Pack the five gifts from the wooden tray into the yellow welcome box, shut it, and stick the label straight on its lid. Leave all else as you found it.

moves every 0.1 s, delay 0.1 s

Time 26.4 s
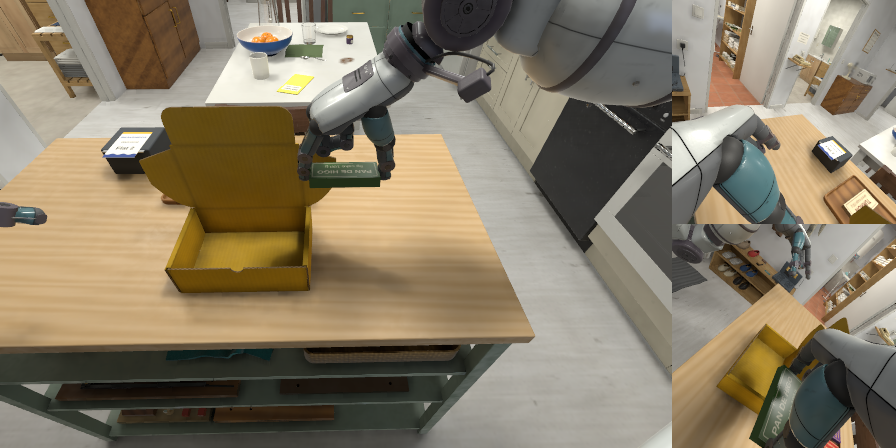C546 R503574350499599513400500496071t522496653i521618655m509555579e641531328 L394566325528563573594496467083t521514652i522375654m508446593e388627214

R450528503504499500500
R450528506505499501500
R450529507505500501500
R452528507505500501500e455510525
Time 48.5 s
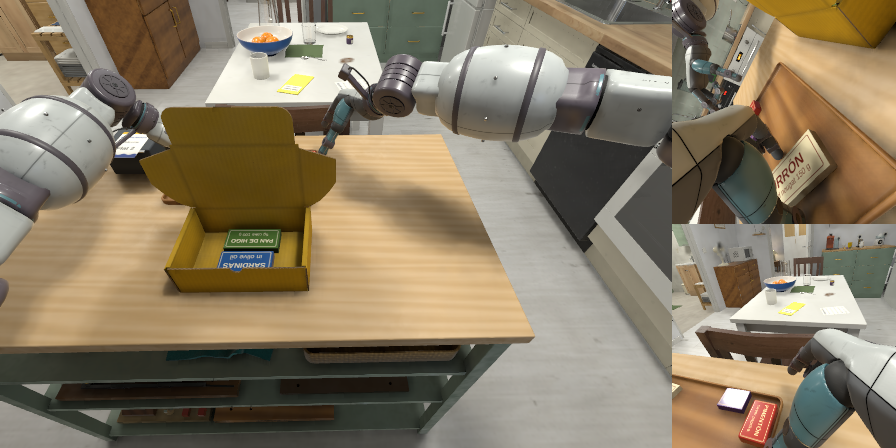C546 R496604429442582499500501600077t522492653i521624654m509555593e624546340 L422621417502591542400500505049t522489653i521396654m508446593e398568290

hold
hold
L500502501t500498500i501502500
L500501501t500495500i501506500
L500500501
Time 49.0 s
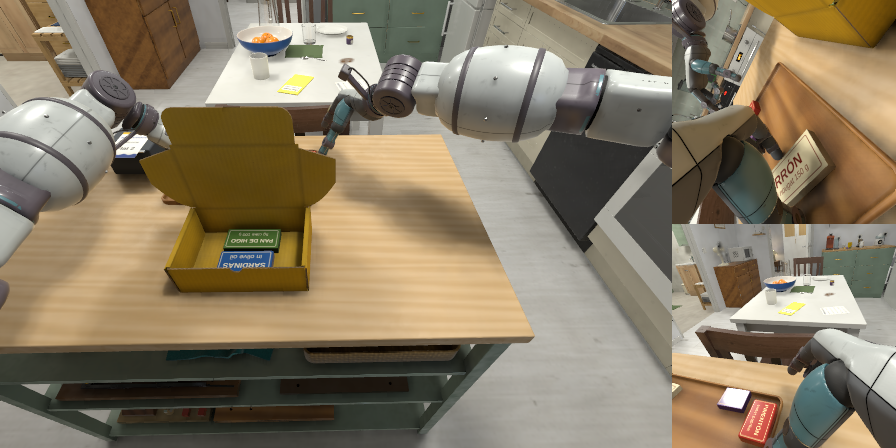C546 R496604429442582499500501600077t522492653i521624654m509555593e624546340 L422621417502591542400500505048t521489653i521396654m508446593e398569290

Lt500495500
Lt500496500i500505500
Lt500496500i500505500
Lt500496500i500505500
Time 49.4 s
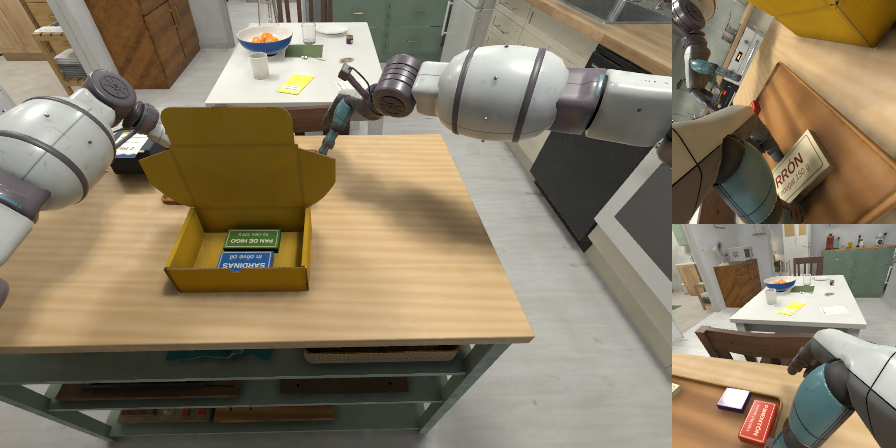C546 R496604429442582499500501600077t522492653i521624654m509555593e624546340 L422621417501591542400499505039t521483653i521401654m508446593e398568290

Lt500496500i501505500
Lt500496500i501505500
Lt500501500i500501500
Lt500497500i500504500m500500499
Lt500492499i501508499m500500496
Lt501488499i502512499
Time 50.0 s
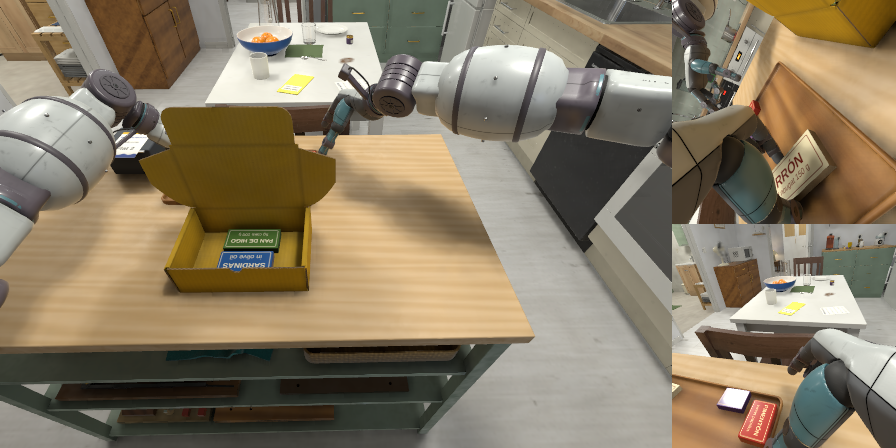C546 R496604429442582499500501600077t522492653i521624654m509555593e624546340 L422621417501591542400499505035t521480653i521404654m508446593e398568290

Lm500500496
Rt500502500i500496500 L500500500t501489499i502513499m500500496
Rt500505500i500493500 L500494500t501489498m500500496
Rt500508500i500491500 L500485500t500488498m500500496
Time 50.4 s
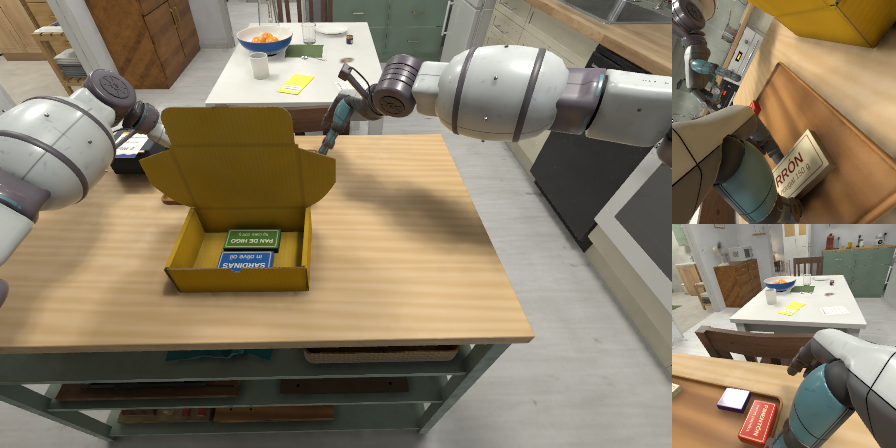C546 R496604429442582499500501600076t522493653i522622654m509555593e624546340 L422621417501591542400499505032t522478653i522405655m508446588e398568290

Rt500510500 L499468499500498500500m500500496
Rt500510500i500493500 L498455496500495500500
Rt500504500i500494500 L494448491500491500500m500500496e474483486
Rt500504500 L492448487500488500500e469483481
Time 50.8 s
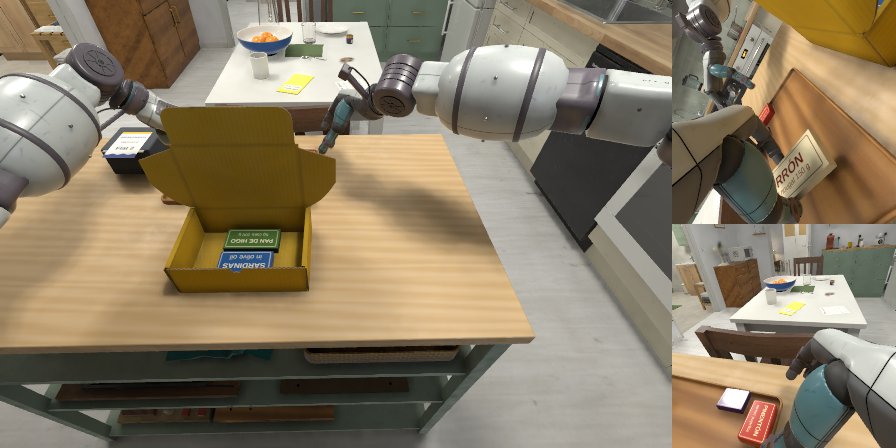C546 R496604429442582499500501600058t522505653i522611654m509555593e624546340 L421607416499591542400499500032t522478653i522406655m508445582e394565288

R500500500i500496500 L489449485500485500500e468483478
Rt499500500i500499500 L489448483500483499500t501488498m500499498e469483477
Rt499500500i500499500 L489450479500482499500e469483474
Rt500501500i500501500 L491453474501482499500e469483472
